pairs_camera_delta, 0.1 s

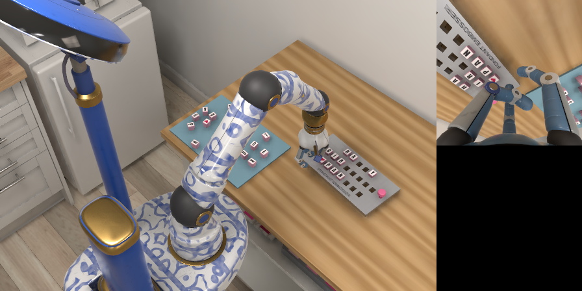R 288 44 1839, 8 65 76, -87 -32 36, 36, tips 0 29 102, 21 12 147, -21 12 147. Base. Camera 1513, -5 -64 -76

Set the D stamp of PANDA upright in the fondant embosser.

position x=-55 y=-16 z=+17 rotation rx=-0.9 ry=-8.7 rz=-9.8 grip=+1 thumb thumb_x=+0 thumb_y=-1 thumb_z=-1 index index_x=+0 index_y=+0 index_z=+0 middle middle_x=+0 middle_y=+0 middle_z=+0 | base forward=+0 left=+0 turn_left=+0.0
